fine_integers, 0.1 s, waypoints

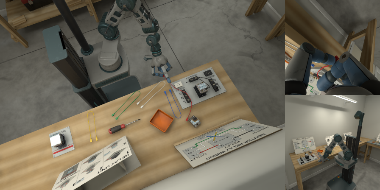R 348 -203 848, -1 -60 -80, 100 -1 0, 0, tips 0 -5 138, -23 0 98, 0 12 133, -131 0 131. Base. Camera 77 -739 1996, 8 38 -92, 93 -37 -7
34773,-20257,84789,18620,18406,-6229,0,0,-468,13826,-2344,0,9797,0,1232,13287,-13063,0,13124,0,0,0

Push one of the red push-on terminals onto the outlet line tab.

34872,-20085,84554,18626,18423,-6213,0,0,-107,13572,-2340,0,9786,0,885,13074,-13093,0,13113,-23,-1,-4
